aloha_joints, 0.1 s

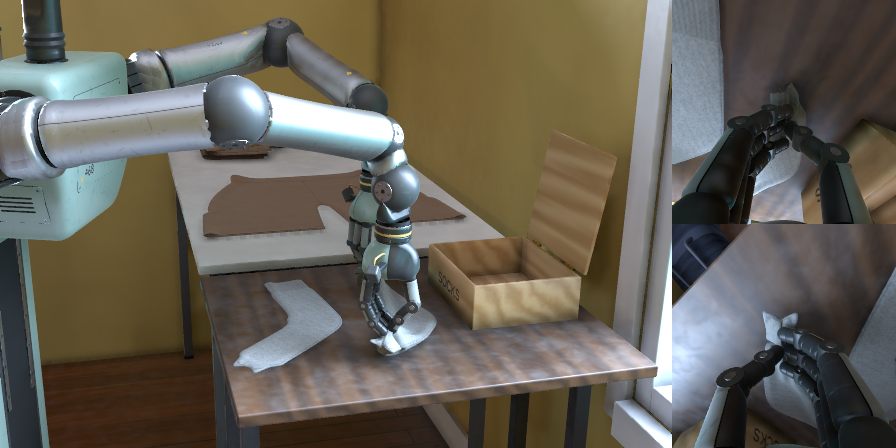R joints 102 1 -118 61 -71 25 -18, 623 -28 66, -3 0 -100, -98 18 3, 0, tips 0 -9 145, 23 2 146, 0 7 148, -23 0 145. L joints 108 37 -121 92 -69 15 3, 570 248 68, -2 -2 -100, 78 63 -3, 0, tips 0 8 146, 23 1 145, 0 -8 149, -23 1 145. Torso joints 636. Base. Camera 723 -1385 677, -13 94 -31, 99 14 0
[1.892, 0.641, -2.119, 1.607, -1.200, 0.267, 0.053, 0.00, 0.000, 0.008, 0.146, 0.023, 0.001, 0.145, 0.000, -0.008, 0.149, -0.023, 0.001, 0.145, 1.774, 0.019, -2.065, 1.070, -1.238, 0.434, -0.319, 0.00, 0.000, -0.009, 0.145, 0.023, 0.002, 0.146, 0.000, 0.007, 0.148, -0.023, 0.000, 0.145, 0.636, 0.000, 0.000, 0.000]

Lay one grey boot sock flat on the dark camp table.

[1.892, 0.641, -2.119, 1.608, -1.200, 0.267, 0.053, 0.00, 0.000, 0.001, 0.142, 0.023, 0.002, 0.145, 0.000, 0.001, 0.146, -0.023, 0.001, 0.145, 1.776, 0.020, -2.065, 1.070, -1.239, 0.436, -0.319, 0.00, 0.000, -0.005, 0.143, 0.023, 0.002, 0.146, 0.000, 0.000, 0.145, -0.023, 0.000, 0.146, 0.636, 0.000, 0.000, 0.000]
